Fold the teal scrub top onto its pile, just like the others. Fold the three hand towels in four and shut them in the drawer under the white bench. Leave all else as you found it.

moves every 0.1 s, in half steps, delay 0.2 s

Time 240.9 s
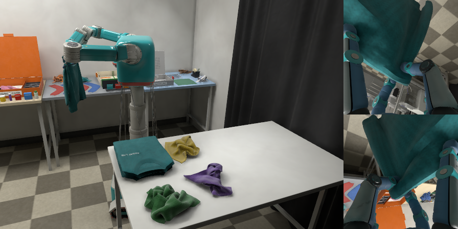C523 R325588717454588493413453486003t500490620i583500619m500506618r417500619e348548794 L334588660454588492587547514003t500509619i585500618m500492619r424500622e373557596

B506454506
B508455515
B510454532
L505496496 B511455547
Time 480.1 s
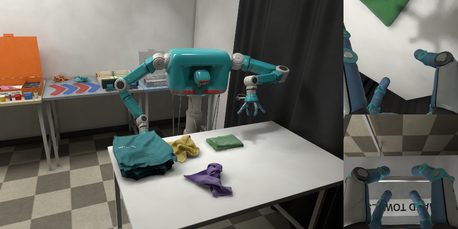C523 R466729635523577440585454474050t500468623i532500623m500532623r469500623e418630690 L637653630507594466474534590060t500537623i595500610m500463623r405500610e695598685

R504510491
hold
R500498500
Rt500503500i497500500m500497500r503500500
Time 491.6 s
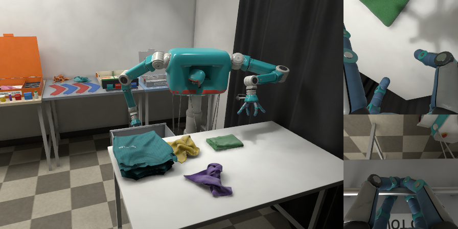C523 R440733701523577440585454475000t500493619i502500621m500507621r495500622e419622719 L637653630507594466474534590060t500537623i595500610m500463623r405500610e695598685

R499496506t500497502i495500498m500495498r505500498
R498496511t500506497i483500488m500483489r517500488
R496496515t500514490i473500476m500472477r528500476
R496496518t500517488i471500473m500469474r531500473
R494496519i471500473
R493496520i471500474
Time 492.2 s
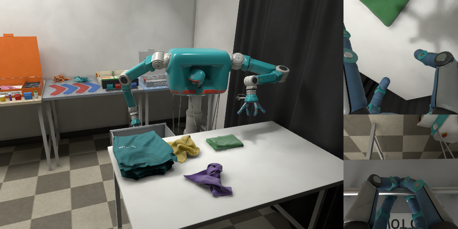C523 R439733702524576440585454475001t500493619i502500621m500507622r494500622e419622720 L637653629507594466474534590060t500537623i595500610m500463623r405500610e695598685

R493496520
R494496519
R496496515
R497496512
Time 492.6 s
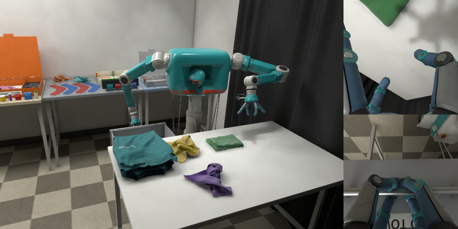C523 R439733704523576440585454475000t500493619i502500621m500507622r494500622e420622720 L637653630507594466474534590060t500537623i595500610m500463623r405500610e695598685

hold
hold
R497496512
R496496518
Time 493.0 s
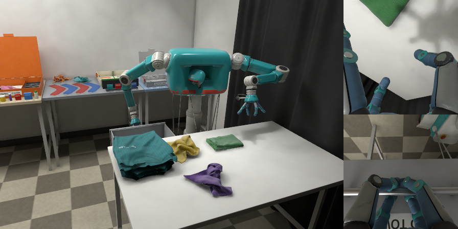C523 R438733705523576440585454475000t500493619i502500621m500507622r494500622e420623721 L637653630507594466474534590060t500537623i595500610m500463623r405500610e695598685

R494496522
R494496522
R494496519
R494496519
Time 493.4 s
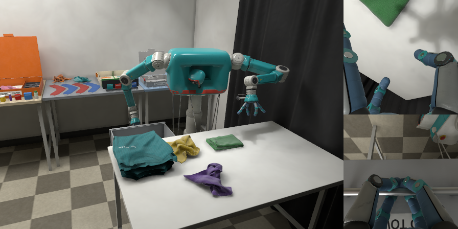C523 R437733707524576440585454475000t500493619i502500621m500507622r494500622e420623721 L637653630507594466474534590060t500537623i595500610m500463623r405500610e695598685

R494496519
R495496521
R494496519
R494496519
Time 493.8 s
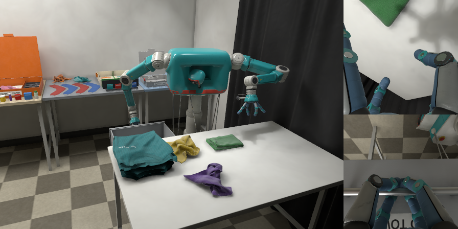C523 R437733709523576440585454475000t500493619i502500621m500507622r494500622e421623722 L637653630507594466474534590060t500537623i595500610m500463623r405500610e695598685

R496496515
hold
hold
R499494508t500512493i477500482m500476483r524500482
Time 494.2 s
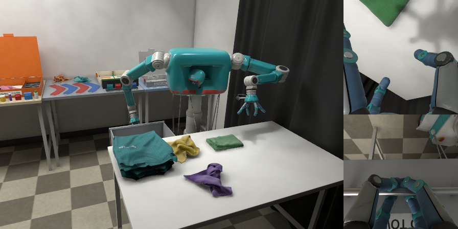C523 R436733711523576440585454475000t500493619i502500621m500507622r494500622e421623722 L637653630507594466474534590060t500537623i595500610m500463623r405500610e695598685

R499490508501500502500t500504498i491500495m500491495r509500495
Rt500499500i501500500m500501500r499500500
Rt500495501i508500500m500506500r492500500
Rt500491501i514500500m500509500r488500500
Rt500492502i514500500m500508500r488500499
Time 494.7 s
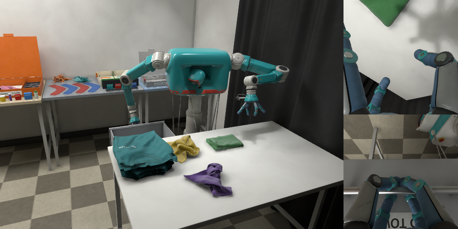C523 R436733711523577440586455475007t500490620i505500622m500510623r491500623e421623723 L637653630507594466474534590060t500537623i595500610m500463623r405500610e695598685

Ri512500501m500508500r489500499
Rt500497502i506500501m500506500r494500500
R500498500m500502500r499500501
Rt500494501i506500500m500505500r497500501
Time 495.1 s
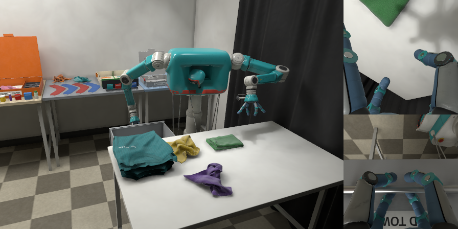C523 R436732712523577440586455475024t500482622i519500623m500519623r479500622e421622723 L637653630507594466474534590060t500537623i595500610m500463623r405500610e695598685

Ri505500500
hold
Rt500498500
Rt500496500i504500500m500504500r496500500
Rt500495500i505500500m500506500r495500500
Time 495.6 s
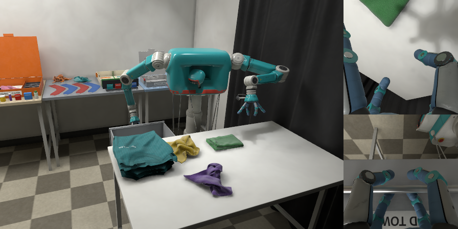C523 R436732712523577440586455475035t500476623i524500623m500524623r475500623e421622723 L637653630507594466474534590060t500537623i595500610m500463623r405500610e695598685

Rt500495500i505500500
hold
Rt500497500i503500500m500503500r497500500
hold
hold
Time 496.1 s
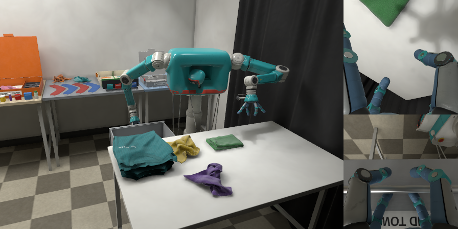C523 R436732712523577440586455475048t500469623i530500623m500531623r469500623e421622723 L637653630507594466474534590060t500537623i595500610m500463623r405500610e695598685

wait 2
R497488510
R493478520
R489462528
R485446531504500502500
R479430528514502505500
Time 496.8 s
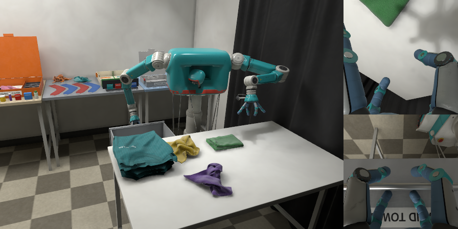C523 R435729714523577440586455475048t500469623i530500623m500531623r469500623e419619724 L637653630507594466474534590060t500537623i595500610m500463623r405500610e695598685

R472418519523502508500
R466414508528500511500
R465414496528498511500t500499500i501500500m500501500r499500500
R466420478527496510500e462408419
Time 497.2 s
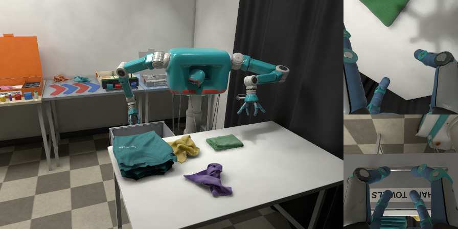C523 R430714720519585450587462469048t500469623i530500623m500531623r469500623e410599720 L637653630507594466474534590060t500537623i595500610m500463623r405500610e695598685

R469428461526494511500e470420403
R473438443523494511500i501500500
R479446431520492510500
R489456421520492510500
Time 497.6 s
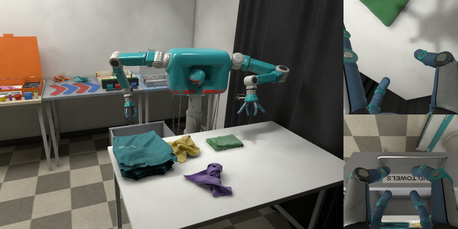C523 R423699714512594469591477466050t500468623i531500623m500532623r468500623e404581702 L637653630507594466474534590060t500537623i595500610m500463623r405500610e695598685

R497464415520492510500
R509476411515492506500
R519486411511492504500
R523492413508492504500
